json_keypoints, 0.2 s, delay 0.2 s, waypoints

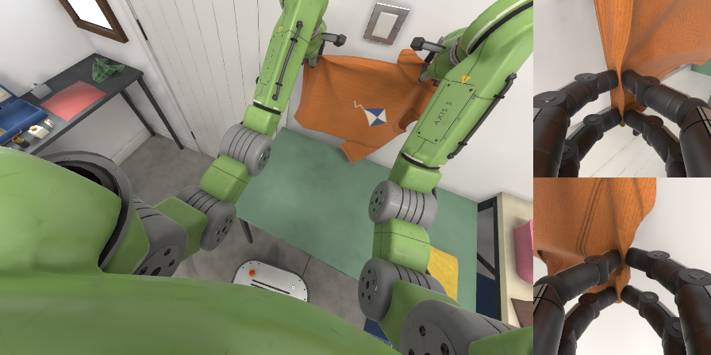R 693 -235 1264, 78 -11 -62, 61 -9 78, 0, tips 18 -6 147, 18 9 147, -18 5 148, -18 -11 147. L 737 76 1216, 66 -9 -74, -74 11 -67, 0, tips 20 6 147, 18 -10 148, -18 -7 148, -18 9 147. Base. Camera 97 19 1563, 46 15 -87, 30 -95 0
{"right": {"points": [600.1, -221.0, 1338.9, 687.1, -233.8, 1256.6, 699.3, -235.6, 1272.3], "thumb": [17.7, -6.0, 147.2], "index": [18.4, 9.2, 147.2], "middle": [-18.4, 5.1, 148.0], "ring": [-18.4, -11.0, 147.3]}, "left": {"points": [657.9, 86.9, 1305.6, 730.0, 77.0, 1209.7, 744.7, 74.9, 1223.0], "thumb": [19.5, 5.7, 147.0], "index": [18.4, -9.5, 147.7], "middle": [-18.4, -6.7, 147.6], "ring": [-18.4, 8.9, 147.1]}, "base": [0.0, 0.0, 0.000]}

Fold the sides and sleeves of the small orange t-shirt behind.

{"right": {"points": [625.8, -190.3, 1338.9, 714.0, -197.1, 1257.1, 726.7, -198.1, 1273.5], "thumb": [18.5, 23.8, 128.6], "index": [18.4, -31.5, 118.6], "middle": [-18.4, -36.6, 116.4], "ring": [-18.4, 30.1, 118.8]}, "left": {"points": [664.4, 120.7, 1305.5, 736.8, 115.9, 1209.4, 751.6, 114.9, 1222.7], "thumb": [18.4, -23.6, 128.3], "index": [18.4, 33.1, 117.9], "middle": [-18.4, 34.6, 117.0], "ring": [-18.4, -31.6, 118.7]}, "base": [-12.1, 11.3, -0.063]}
